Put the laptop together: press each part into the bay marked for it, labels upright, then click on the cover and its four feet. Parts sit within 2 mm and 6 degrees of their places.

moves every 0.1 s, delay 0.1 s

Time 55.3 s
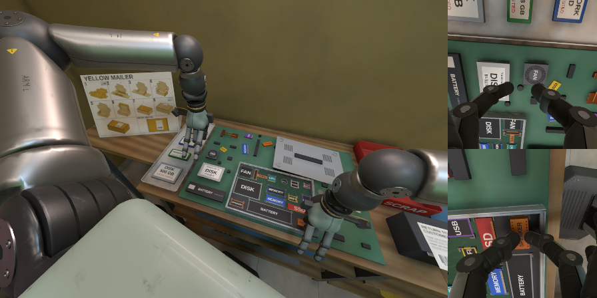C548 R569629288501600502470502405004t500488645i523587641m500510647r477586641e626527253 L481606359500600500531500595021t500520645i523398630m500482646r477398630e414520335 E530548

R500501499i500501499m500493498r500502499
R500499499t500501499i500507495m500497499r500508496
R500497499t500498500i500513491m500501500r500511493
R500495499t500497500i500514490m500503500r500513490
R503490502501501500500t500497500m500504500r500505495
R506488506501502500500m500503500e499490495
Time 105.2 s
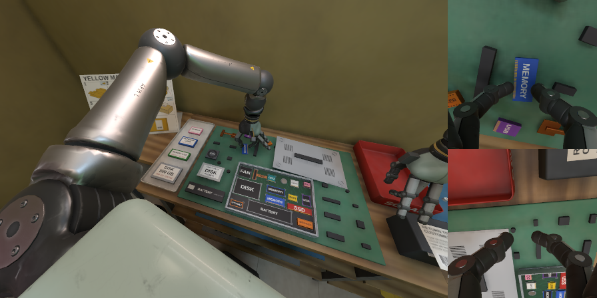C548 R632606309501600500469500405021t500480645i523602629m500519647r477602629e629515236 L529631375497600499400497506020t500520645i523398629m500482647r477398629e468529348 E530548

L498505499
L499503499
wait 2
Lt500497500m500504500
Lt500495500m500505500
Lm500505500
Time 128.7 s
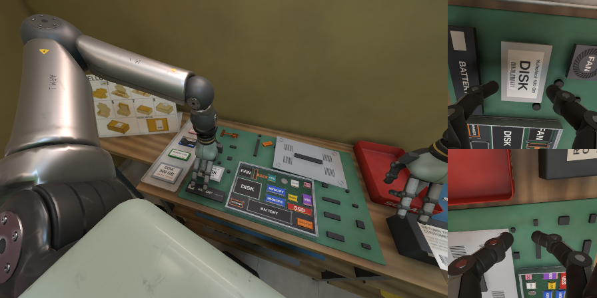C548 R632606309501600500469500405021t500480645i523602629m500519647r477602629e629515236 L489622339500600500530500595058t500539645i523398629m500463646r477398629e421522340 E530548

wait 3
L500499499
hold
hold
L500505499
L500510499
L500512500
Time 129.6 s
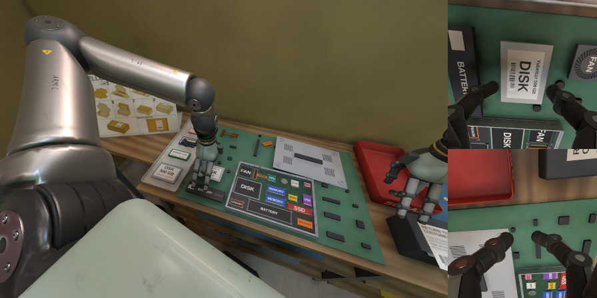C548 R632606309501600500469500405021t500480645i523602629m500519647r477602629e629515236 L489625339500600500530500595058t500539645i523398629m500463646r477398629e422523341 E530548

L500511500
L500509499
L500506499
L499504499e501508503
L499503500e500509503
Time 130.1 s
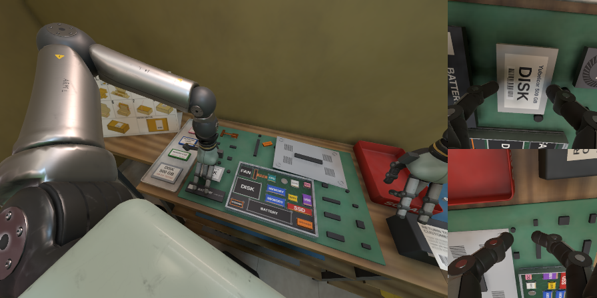C548 R632606309501600500469500405021t500480645i523602629m500519647r477602629e629515236 L489630339499600500530500595058t500539645i523398629m500463646r477398629e423527343 E530548

Le501504501
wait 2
Lt500501501
Lt500499501m500502501
Lt500495500m500505500
L500500499t500495500
Lt500495500m500505500
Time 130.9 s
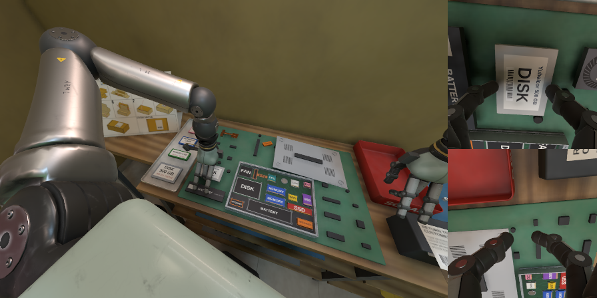C548 R632605309501600500469500405021t500480645i523602629m500519647r477602629e629515236 L489629340500600500530500595054t500536645i523398629m500464647r477398629e423527343 E530548

L499500499t500495500m500505500
L499500499t500495500m500505500
Lt500495500m500505500
Lt500495500m500505500
L499500499t500499500m500505500
Lt500498500m500503500
Lt500495499i500504503m500508499r500504503
Li500506505m500508498r500506505
Li500506505r500506505
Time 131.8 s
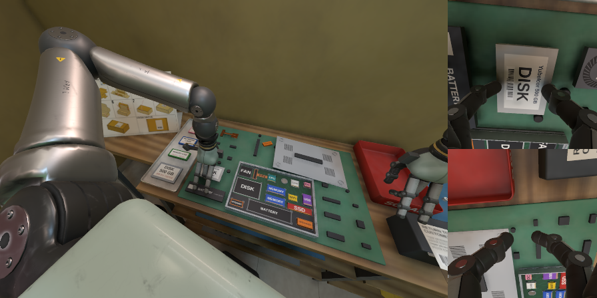C548 R632605309501600500469500405021t500480645i523602629m500519647r477602629e629515236 L489629339500600500530500595049t500533645i523400631m500467647r477400631e422527343 E530548

Lt500494499i500506505r500506505
Li500506505r500506505
Li500507505r500507505
Li500507504
hold
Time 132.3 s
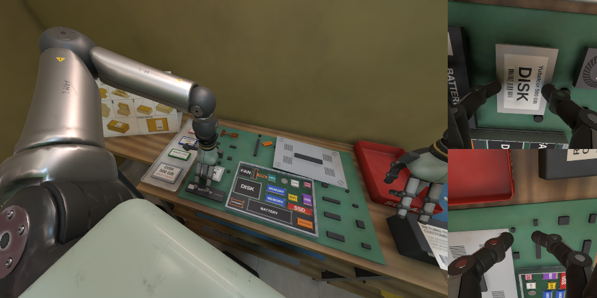C548 R632605309501600500469500405021t500480645i523602629m500519647r477602629e629515236 L489629339500600500530500595049t500533645i523409638m500467647r477409638e422527343 E530548

Li500504502r500503501
Li500503502r500503501
Lr500503502
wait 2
L499498499
L500495499
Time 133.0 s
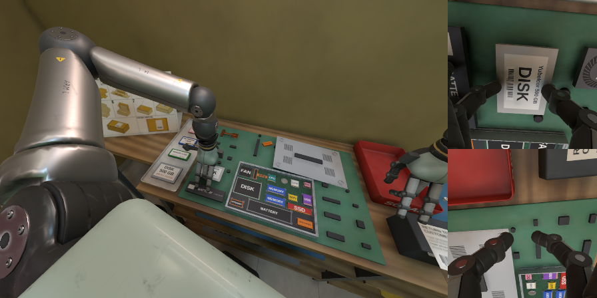C548 R632605309501600500469500405021t500480645i523602629m500519647r477602629e629515236 L489629339500600500530500595049t500533645i523415642m500467647r477414642e422527342 E530548

L504491498
L509489495
L517489490
L526489486
L535492481
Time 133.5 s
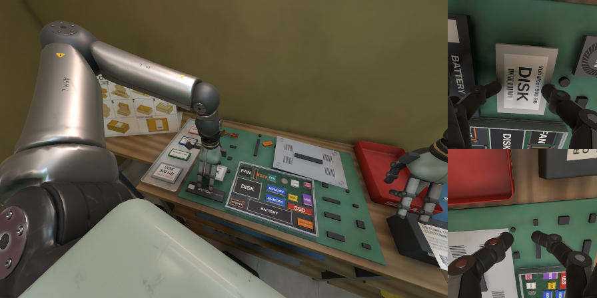C548 R632605309501600500469500405021t500480645i523602629m500519647r477602629e629515236 L495625337500600500530500595049t500533645i523415642m500467647r477415642e430523344 E530548

L543495478e552488507
L545497477e555488504
L545498477
L537500481
L529500485
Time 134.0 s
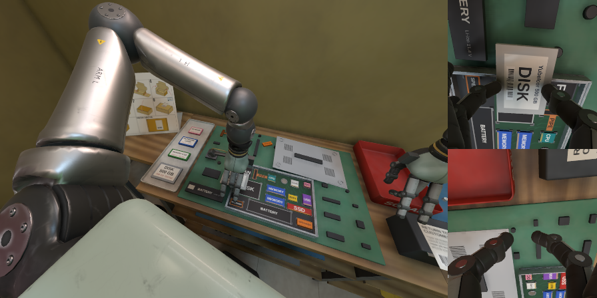C548 R632606309501600500469500405021t500480645i523602629m500519647r477602629e629515236 L518623326499600500530500595049t500533645i523415642m500467647r477415642e457519346 E530548

L518500490
L511501494
L504503497
L500505499
hold
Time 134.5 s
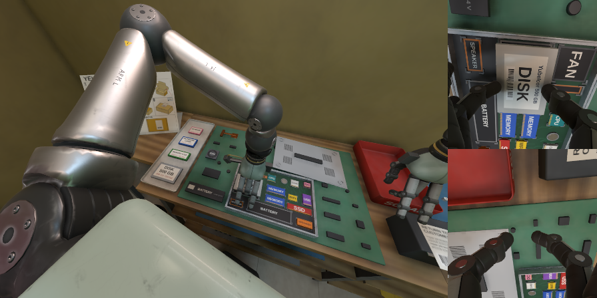C548 R632606309501600500469500405021t500480645i523602629m500519647r477602629e629515236 L526624322499600500530500595049t500533645i523415642m500467647r477415642e464519346 E530548

hold
L499499499
hold
hold
L499503500
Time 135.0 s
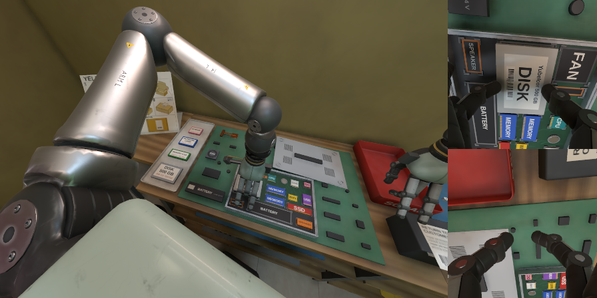C548 R632606309501600500469500405021t500480645i523602629m500519647r477602629e629515236 L526625322499600500530500595049t500533645i523415642m500467647r477415642e464520346 E530548

L499506500
L499507499
L499505499
L499504499
L500503499
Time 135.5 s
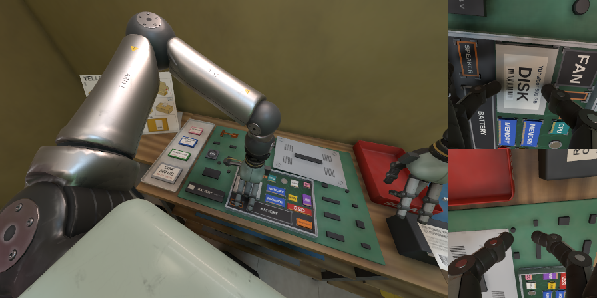C548 R632606309501600500469500405021t500480645i523602629m500519647r477602629e629515236 L525629322499600500530500595049t500533645i523415642m500467647r477415642e465522347 E530548

L500503499
L499503499
hold
hold
L499501499t500495499i500499499m500507499r500498499
L499499499t500499499i500492495m500504500r500492494
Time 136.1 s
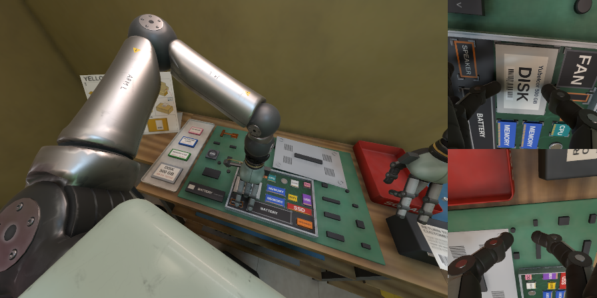C548 R632606309501600500469500405021t500480645i523602629m500519647r477602629e629515236 L526629322500600500530500595049t500533645i523415642m500466646r477414641e466523347 E530548

L499497499t500503499i500487491m500499500r500489492
L499494499500499500500t500505500i500487491m500498500r500488491
L497490501500497500500i500490492m500497500r500490492e496492497
L495487505500494500500i500493495m500498500r500493494
L490485510500489500500t500501500
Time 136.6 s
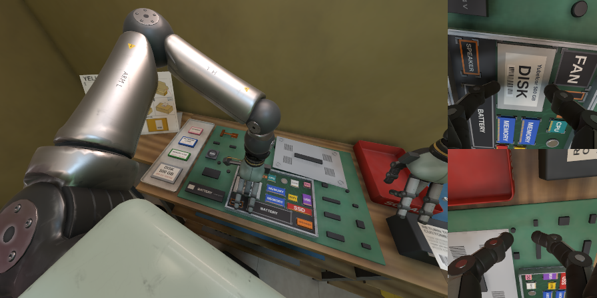C548 R632605309501600500469500405021t500480645i523602629m500519647r477602629e629515236 L525625323499600500526500597055t500537645i523399631m500465646r477399631e463519346 E530548

L486485515500483500500
L481489521500477500500
L477493526501472500500
L474497528501469500500
L474499528501468500500e470505500
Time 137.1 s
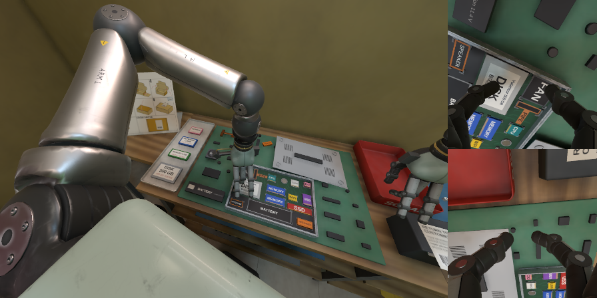C548 R632605309501600500469500405021t500480645i523602629m500519647r477602629e629515236 L516620333499600501487499599055t500537645i523397629m500464646r477398629e451519346 E530548

L474499529501468500500e472505499
L476499528501469500500e475506499
L475500529501468500500e476507498
L474500529501468501500
L474499528500469501500
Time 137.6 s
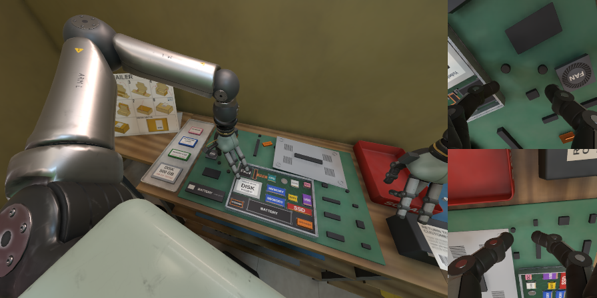C548 R632606309501600500469500405021t500480645i523602629m500519647r477602629e629515236 L501621351499600501428498569055t500537645i523397629m500464646r477398629e433524345 E530548

L476499526500471500500
L480500522501475500500
L484500517501480501500
L490500511501487501500
L494500506500492500500
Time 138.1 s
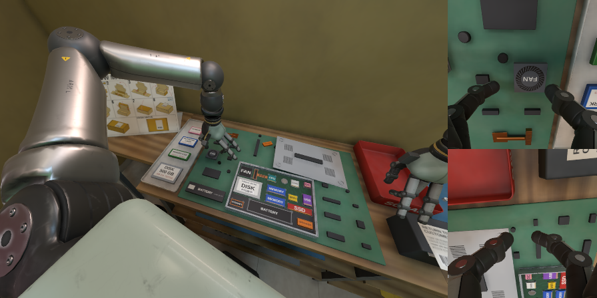C548 R632606309501600500469500405021t500480645i523602629m500519647r477602629e629515236 L491621362498600501406497533055t500537645i523397629m500464646r477398629e425527344 E530548

L497502503
L499503500
L500502499
hold
hold
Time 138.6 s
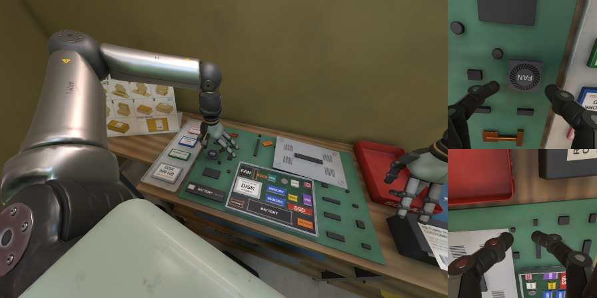C548 R632606309501600500469500405021t500480645i523602629m500519647r477602629e629515236 L491622363498600501405498530055t500537645i523397629m500464646r477398629e425528344 E530548

L499505499t500498500m500501500e504499501
L499510500t500495500m500505500
L499512501
L499511501t500495500m500505500
L499509500t500498500r500500501
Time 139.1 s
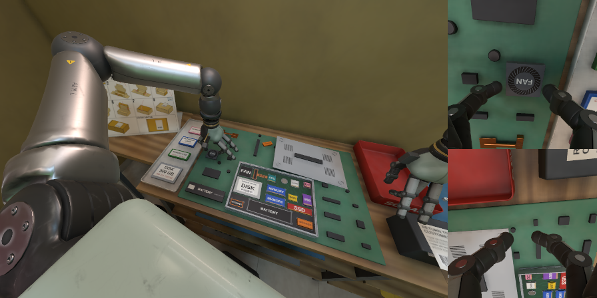C548 R632606309501600500469500405021t500480645i523602629m500519647r477602629e629515236 L490627364498600501405498530047t500533645i523397629m500469646r477398629e425530344 E530548

L500506500500501500500t500495499i500503503m500507499r500502502
L499505499t500499500i500500499m500501500r500500501
L499503499t500496499i500501500m500505499r500502502
Lt500500501i500498498m500498501r500499499
hold
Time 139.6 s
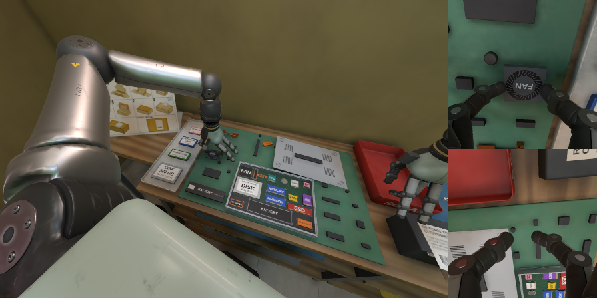C548 R632606309501600500469500405021t500480645i523602629m500519647r477602629e629515236 L490629364498600501405498531041t500530645i523397629m500471646r477398630e426531345 E530548

hold
Lt500497500
L500500499t500495500
L500499499t500494500m500501500
hold
Lt500494500
Lt500494500
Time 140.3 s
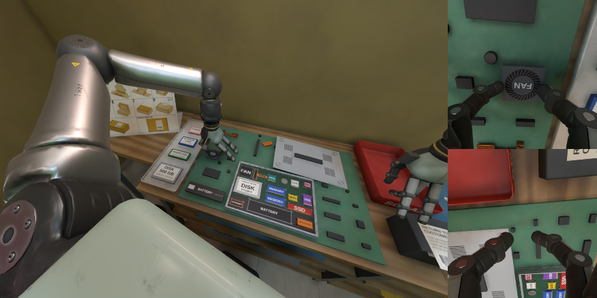C548 R632606309501600500469500405021t500480645i523602629m500519647r477602629e629515236 L490629364497600501405497531039t500526645i523397629m500470647r477397629e426531345 E530548

Lt500494500
Lt500494500
Lt500497500
Lt500497499i500502502m500506499r500502502
Lt500496498i500506505m500509498r500505504
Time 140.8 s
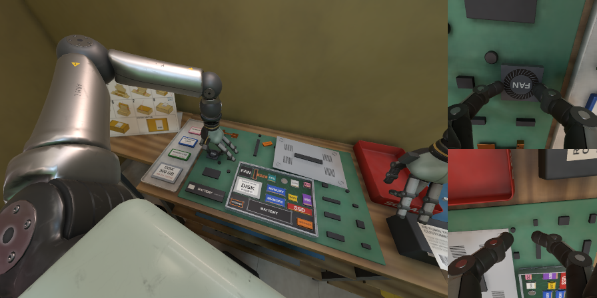C548 R632606309501600500469500405021t500480645i523602629m500519647r477602629e629515236 L490629364497600501405497531035t500522646i523397629m500470647r477397629e426530345 E530548

Li500506505r500506505
Li500506505r500506505
L499500499i500506505m500506499r500506505
L499498499i500506505r500507505
L501495497
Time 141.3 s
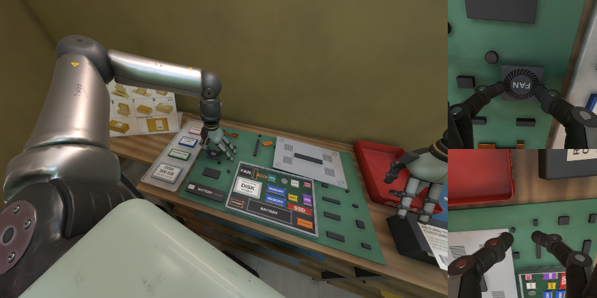C548 R632606309501600500469500405021t500480645i523602629m500519647r477602629e629515236 L490629364498600500405498531032t500522645i523406636m500472646r477407637e426530345 E530548

L505490495i500502501r500504503
L512488491i500499499r500504503
L521490485
L530493479i500502501r500501500
L538495474e537493507
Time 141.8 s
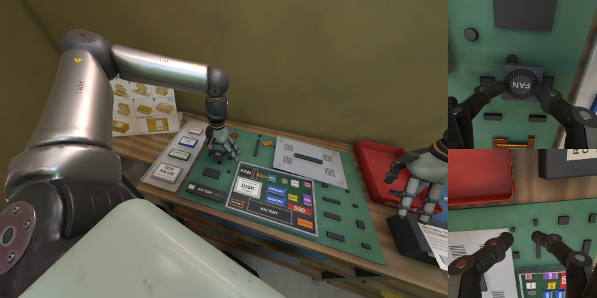C548 R632605309501600500469500405021t500480645i523602629m500519647r477602629e629515236 L499624358497600501405497531032t500522645i523408637m500472646r477412640e433528346 E530548

L543497471500499500500e543492506
L545498469i500503502r500501501e545495505
L540499472e542498503
L532499478e535499501
L523499484e525500500
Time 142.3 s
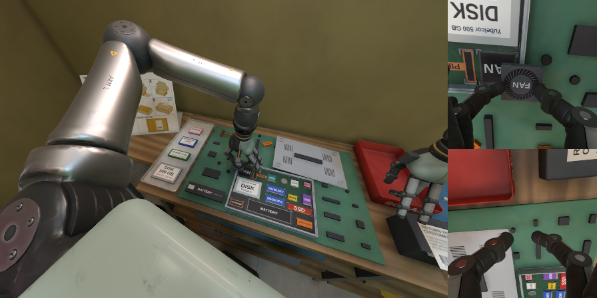C548 R632606309501600500469500405021t500480645i523602629m500519647r477602629e629515236 L521624344497600501405497530032t500522645i523412640m500472646r477413641e454525348 E530548

L514499490e515501500
L507501494e509502500
L502504497e504503501
L499504499
hold
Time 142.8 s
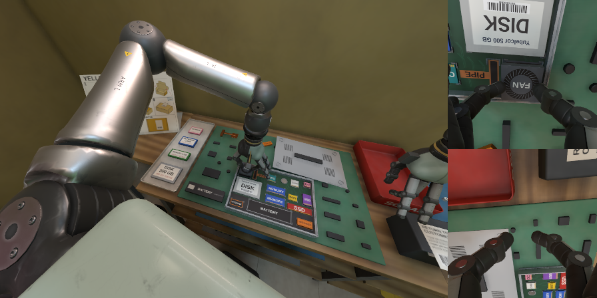C548 R632606309501600500469500405021t500480645i523602629m500519647r477602629e629515236 L525625341497600501405497530032t500522645i523412640m500472646r477413641e459526348 E530548

L499500500
hold
hold
L499502500
L499505500501500500500
L499506500
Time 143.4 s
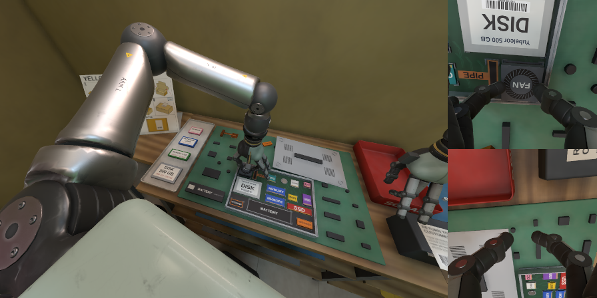C548 R632606309501600500469500405021t500480645i523602629m500519647r477602629e629515236 L525626341497600501405497530032t500522645i523412640m500472646r477413641e460526349 E530548

L499505499
L499504499
L499503499
L499503499
L499503499
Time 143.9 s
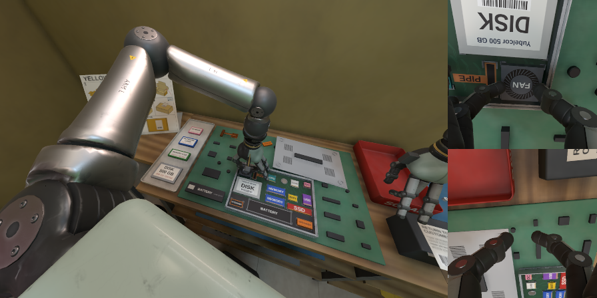C548 R632606309501600500469500405021t500480645i523602629m500519647r477602629e629515236 L525629341497600502405497530032t500522645i523412640m500472646r477413641e460528349 E530548

L499503500
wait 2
L499501499t500497499i500499499m500504499r500498498
L500499499t500507500i500493495m500497500r500492495
L500497499500500500500t500517500i500488491m500489501r500488492
L499494500t500520500i500487490m500485501r500488491
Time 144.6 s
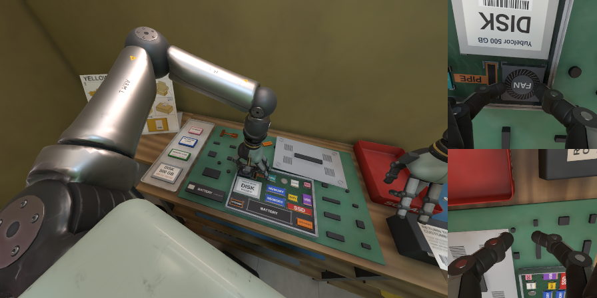C548 R632606309501600500469500405021t500480645i523602629m500519647r477602629e629515236 L526628341498600501405497530040t500527645i523407636m500470646r477405636e460528349 E530548

L497490503t500518500r500494495
L495488509t500515500i500495496m500494500r500496496
L494488517t500508500r500496496
L492490526t500502500
L489493536500500499500r500498498e488497499
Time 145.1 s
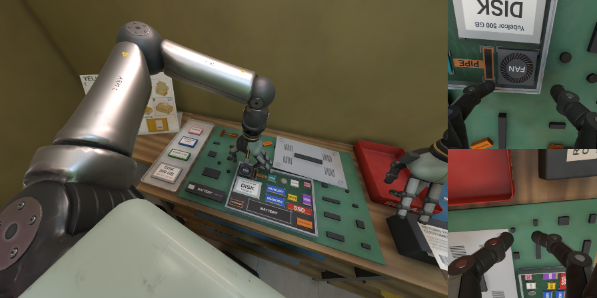C548 R632606309501600500469500405021t500480645i523602629m500519647r477602629e629515236 L524623348498600501405497530068t500544645i523397629m500459647r477401633e456525348 E530548

L487496543t500499500e489499500
L486497547499500499500e492502501
L485499549r500495496e496503501
L485500549
L486499548r500496496
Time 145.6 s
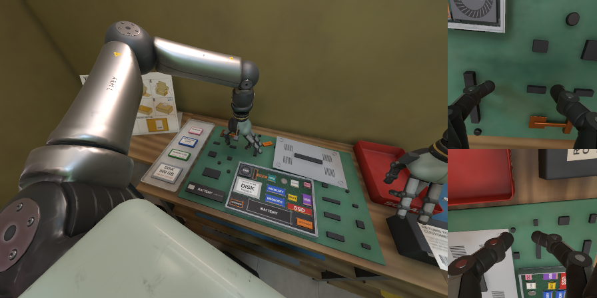C548 R632606309501600500469500405021t500480645i523602629m500519647r477602629e629515236 L517622371499600500405499530068t500544645i523397629m500458647r477401633e452525348 E530548

L486499547500500499500r500497497
L487500544r500497497
L488500538
L491500529
L494500519
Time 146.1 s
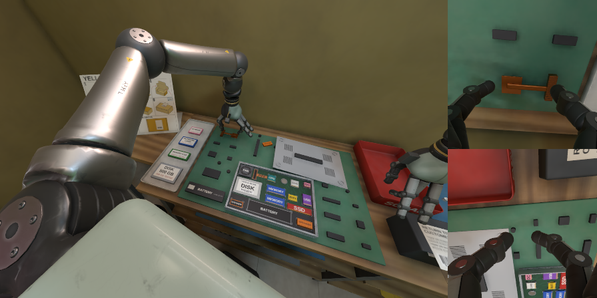C548 R632606309501600500469500405021t500480645i523602629m500519647r477602629e629515236 L510622397500600499405500530068t500544645i523397629m500458647r477400632e457529349 E530548

L496501510r500496496
L498502504
L499503500
hold
L499500499
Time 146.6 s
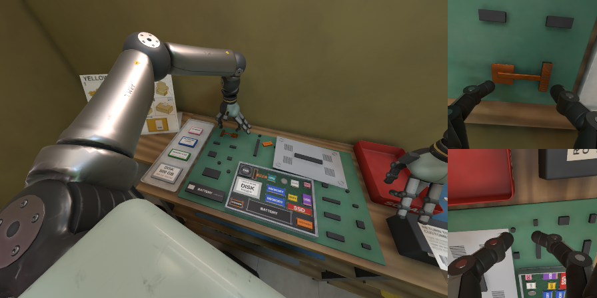C548 R632606309501600500469500405021t500480645i523602629m500519647r477602629e629515236 L509624400500600499405500530068t500544645i523397629m500458647r477400632e458530350 E530548

hold
hold
L500505499
L500510500
L499511500
L499510500
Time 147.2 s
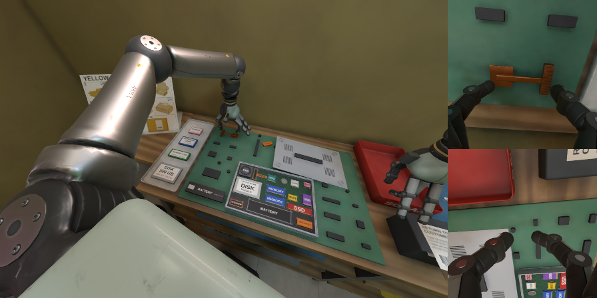C548 R632606309501600500469500405021t500480645i523602629m500519647r477602629e629515236 L509627400500600499405500530068t500544645i523397629m500458647r477400632e458532350 E530548

L499509500
L500507499
L500505499
L500503499
hold
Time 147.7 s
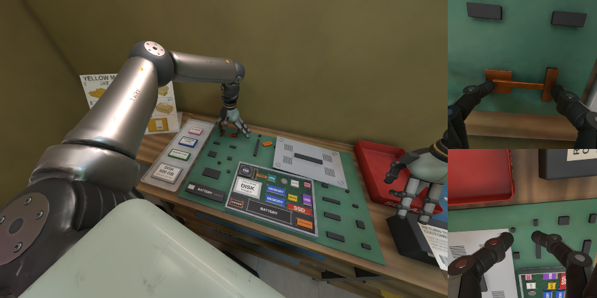C548 R632606309501600500469500405021t500480645i523602629m500519647r477602629e629515236 L510631401500600499405500530068t500544645i523397629m500459647r477400632e459534351 E530548

hold
Lt500498500m500502500r500497498
L499500499t500495500m500505500
hold
Lt500495500m500505500
L498500499t500495500m500505500
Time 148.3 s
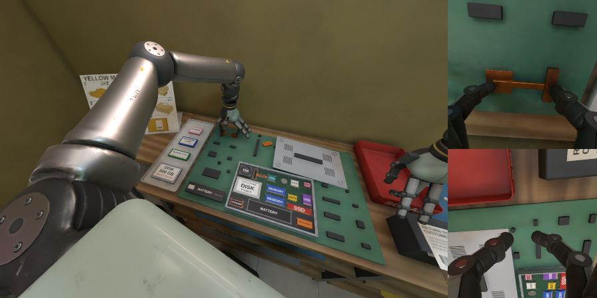C548 R632606309501600500469500405021t500480645i523602629m500519647r477602629e629515236 L510631400500600499405500530063t500541645i523397629m500460646r477398630e459534351 E530548

Lt500495500
Lt500499500m500505500
L499500499
L499500499500500500500t500499500m500502500
Lt500495499i500504503m500507499r500503503
Lt500494499i500506505m500508499r500506505
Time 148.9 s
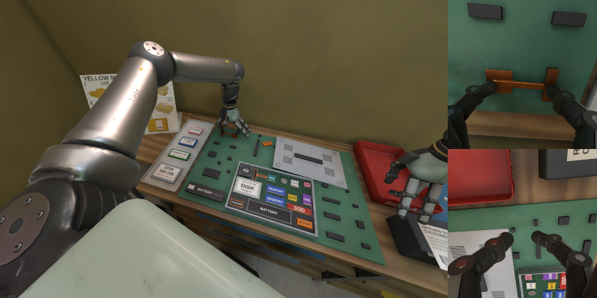C548 R632606309501600500469500405021t500480645i523602629m500519647r477602629e629515236 L509631400500600499405501530060t500539645i523397629m500462646r477398629e458534351 E530548

Li500506505r500506505
Li500506505r500506505
Li500506505r500506505
Li500507505r500506504
Lr500502502
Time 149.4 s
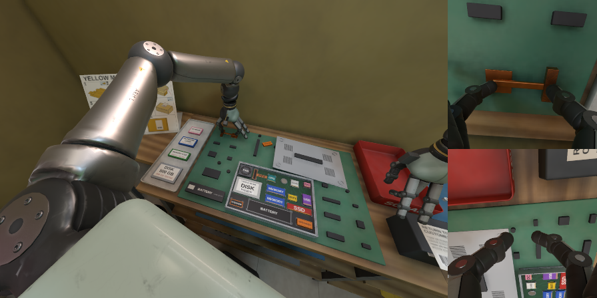C548 R632606309501600500469500405021t500480645i523602629m500519647r477602629e629515236 L509631400501600499405501530059t500539645i523407637m500461646r477407637e458534351 E530548

hold
Li500503502r500503502
Li500503502r500502501
hold
Lr500502501
Lr500503502
L499498499
L500496498
L502492495
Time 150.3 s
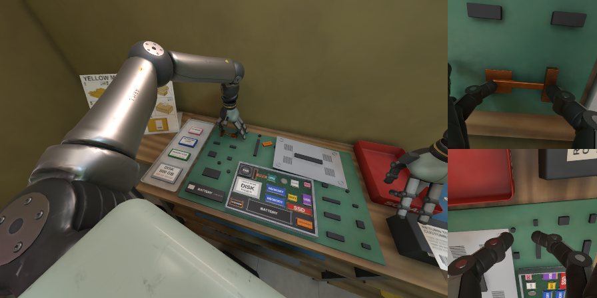C548 R632606309501600500469500405021t500480645i523602629m500519647r477602629e629515236 L509631400500600499405501530059t500538645i523413641m500461646r477412640e458534351 E530548

L504488491
L508486483
L512486474
L517489465
L521493458
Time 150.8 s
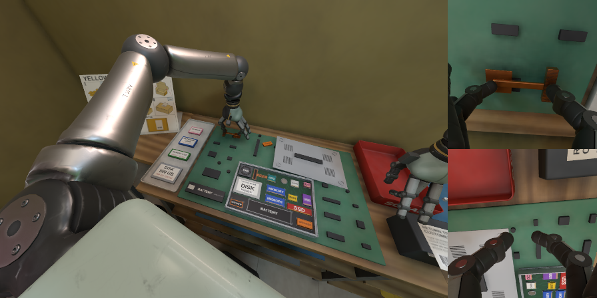C548 R632606309501600500469500405021t500480645i523602629m500519647r477602629e629515236 L514624391500600500405500530059t500539645i523413641m500461646r477413641e456530350 E530548

L523496455
L524498453e509497499
L524499452e513495498
L524498453
L524499453
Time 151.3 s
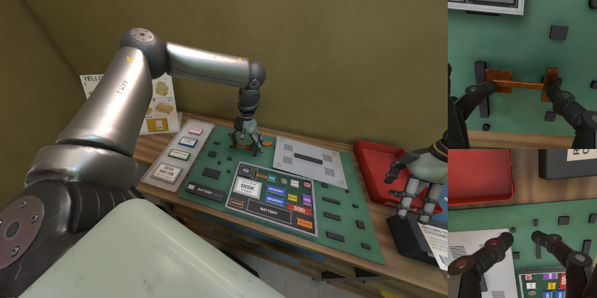C548 R632606309501600500469500405021t500480645i523602629m500519647r477602629e629515236 L527623367500600500405500530059t500538645i523413641m500461646r477413641e460528349 E530548

L523500454e522495496
L523499455e525489493
L522498455e526492493
L519499462
L514500471
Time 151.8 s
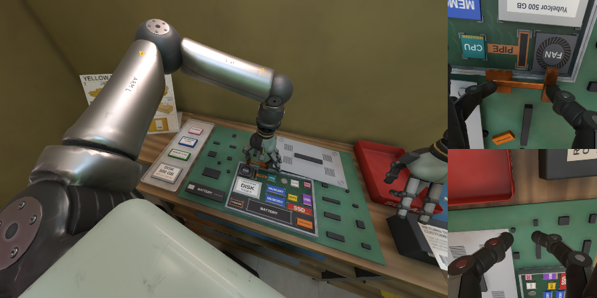C548 R632606309501600500469500405021t500480645i523602629m500519647r477602629e629515236 L540623343500600500405500530059t500538645i523413641m500461646r477413641e471524346 E530548

L509500481
L504501488
L502502494
L500503498
L499502500
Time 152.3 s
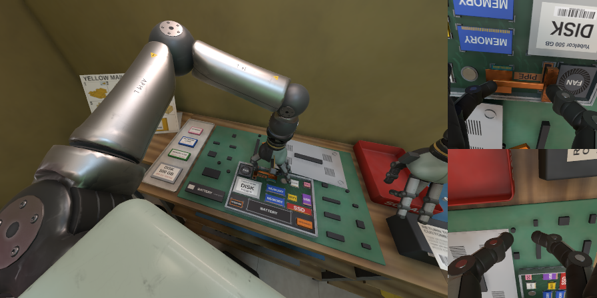C548 R632606309501600500469500405021t500480645i523602629m500519647r477602629e629515236 L544624335500600500405500530059t500538645i523413641m500461646r477413641e475525346 E530548

hold
hold
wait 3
L498499500
hold
hold
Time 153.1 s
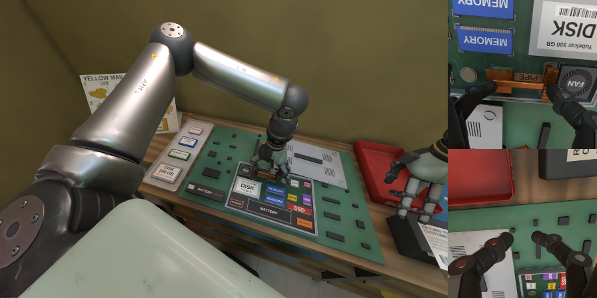C548 R632606309501600500469500405021t500480645i523602629m500519647r477602629e629515236 L544625335500600500405500530059t500539645i523413641m500461646r477413641e475526346 E530548

hold
L499503500501500500500
L499506500
L499507499
L498505499
L498504499
